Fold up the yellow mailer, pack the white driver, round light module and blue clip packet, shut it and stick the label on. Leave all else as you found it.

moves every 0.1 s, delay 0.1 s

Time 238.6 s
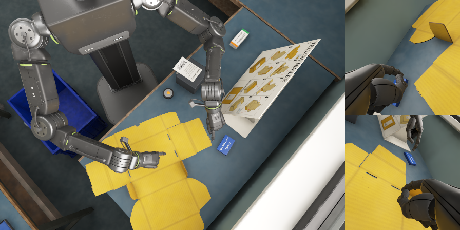C575 R481745268500600500600500508000t528565579i524593602m504534554r491532550l481532546e391704296 L543742301500600500466500594000t527434580i524408602m505467553r492468549l482468546e543711397

Lt500506506i499500500m500500501
Lt498523519i495501501m500499503r500500501
Lt492552527i492503502m500498506r500499503l500500501
Lt489561520i491503502m501499505r500498505l501500501
Lt488554506m500498506l501499503
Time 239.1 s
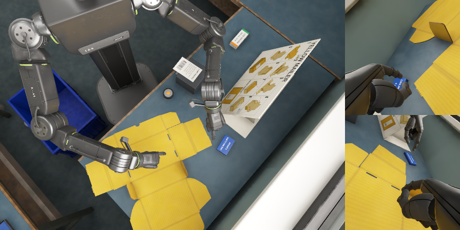C575 R481745268500600500600500508000t528565579i524593602m504534554r491532550l481532546e391704296 L543742301500600500466500594005t526454598i519408603m505466556r492468550l482468546e543711397

Lt491534496m500498504r500499503
Lt495517496l500499502
Lt498507498i499500500r500500501
Ll500500501
